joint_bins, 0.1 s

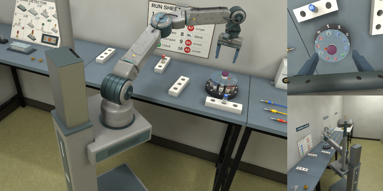R joints -27 60 -83 65 60 97 118, 664 -67 1060, 0 0 -100, -42 91 0, 80. Torso joints 485. Base. Camera -390 -806 1651, 49 66 -57, 82 -56 5

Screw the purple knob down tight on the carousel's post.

123 124 125 134 124 128 126 185 128 128 128 128
